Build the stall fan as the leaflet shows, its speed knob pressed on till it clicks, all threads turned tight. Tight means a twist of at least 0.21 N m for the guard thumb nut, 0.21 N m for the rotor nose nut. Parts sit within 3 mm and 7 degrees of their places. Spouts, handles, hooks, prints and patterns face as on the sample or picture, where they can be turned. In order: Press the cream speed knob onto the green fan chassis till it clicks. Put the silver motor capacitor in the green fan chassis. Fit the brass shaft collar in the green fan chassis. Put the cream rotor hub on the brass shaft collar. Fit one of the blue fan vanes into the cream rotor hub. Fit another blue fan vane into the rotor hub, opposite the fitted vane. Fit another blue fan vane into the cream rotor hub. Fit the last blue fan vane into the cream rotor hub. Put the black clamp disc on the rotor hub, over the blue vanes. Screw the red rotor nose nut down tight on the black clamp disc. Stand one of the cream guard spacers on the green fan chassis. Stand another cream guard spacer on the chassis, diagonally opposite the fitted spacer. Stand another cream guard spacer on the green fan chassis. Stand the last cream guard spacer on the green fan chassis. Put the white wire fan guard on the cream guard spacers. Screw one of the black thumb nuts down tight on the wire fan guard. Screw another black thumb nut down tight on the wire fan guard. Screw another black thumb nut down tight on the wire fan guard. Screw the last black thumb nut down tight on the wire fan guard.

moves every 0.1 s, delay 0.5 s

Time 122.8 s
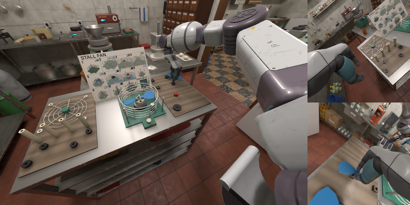C545 R538605425500600501546500411001t521542653i524573655m509553581e578520359 L344553268500600501519501402018t521469653i523416655m509446593e355539135 E467545

R465483468499481500500
R465482468499481500500
R464482469499481500500
R464482469500481500500e484484498
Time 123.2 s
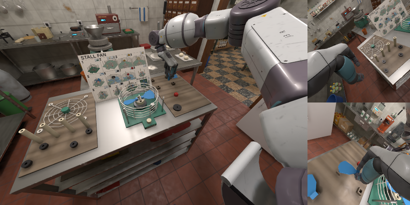C545 R526597414500600501567501425002t521542653i524573655m509556579e579512358 L344553268500600501519501402018t521469653i523416655m509446593e355539136 E467545

R464483469500481500500e482482497
R465483468500481500500
R465483468499481500500
R467486470499481500500
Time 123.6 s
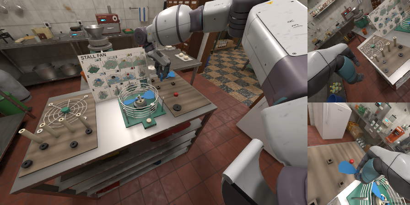C545 R511589401500600502585501447002t522542653i524573655m509556578e576505357 L344553268500600501519501402018t521469653i523416655m509446593e355539136 E467545

R469490473499481501500e481487497
R472497475500481501500
R476503478500481501500
R480513482500480500500
